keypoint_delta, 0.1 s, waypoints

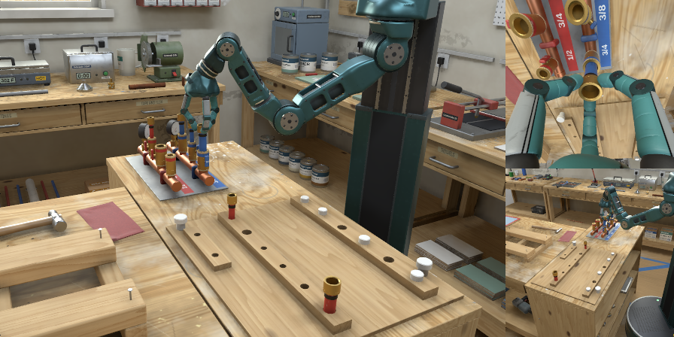R -134 411 1346, -1 100 -2, 98 1 -18, 23, tips 0 -18 151, 18 10 151, -18 10 151. Base. Camera 594, 1 37 93, 100 -3 0

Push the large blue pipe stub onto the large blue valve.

R500513500495500501504500499t500532479i462477467m538477467 B500500500
